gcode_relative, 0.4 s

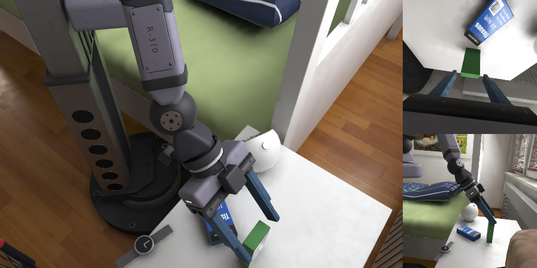R 280 -548 775, 45 -46 -76, 70 71 -1, 81. Camera 163 -756 1391, 6 58 -81, 99 -12 -1

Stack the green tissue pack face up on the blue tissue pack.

G91 G1 X8.2 Y-6.8 Z-13.3 A0.2 B0.0 C0.0 S72.1
